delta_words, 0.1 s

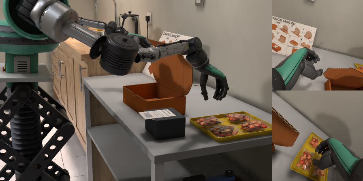R 281 361 1241, 0 100 -1, 95 0 33, 25, tips 15 27 124, 21 67 125, 4 68 125, -12 68 122, -28 70 110. L 59 263 1705, 53 64 -55, -72 1 -69, 30, tips 15 -25 124, 21 -69 125, 4 -69 125, -12 -70 121, -27 -72 109. Base. Camera 1249, 0 26 96, 100 0 0

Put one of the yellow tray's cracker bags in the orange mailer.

R left 1 down 6 open 29t500483500i500518500m500515500r500514500l500515499 L right 0 close 1t500500500m500500500r500500500l500500500 B500500500
